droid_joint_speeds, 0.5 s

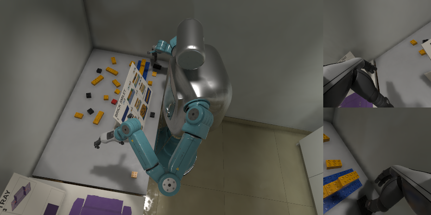R joints -39 12 43 139 3 -90 68, 150 -522 105, 1 0 -100, 4 -100 0, 52, tips 15 13 124, 21 80 125, 4 80 125. L joints 50 52 -42 130 41 -93 55, 463 233 242, -1 0 -100, -100 0 1, 96, tips 15 12 123, 21 -106 124, 4 -106 125. Torso joints 314. Base. Camera 368 666 1232, -16 -53 -83, -99 12 11

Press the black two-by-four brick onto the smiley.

[0.08, 0.03, -0.20, -0.18, -0.24, -0.30, 0.62, 0.45, 0.000, 0.000, 0.000, 0.000, 0.000, 0.000, 0.000, 0.000, 0.000, -0.01, 0.00, 0.00, -0.01, -0.01, 0.01, 0.00, 0.00, 0.000, 0.000, 0.000, 0.000, 0.000, 0.000, 0.000, 0.000, 0.000, 0.003, 0.000, 0.000, 0.000]
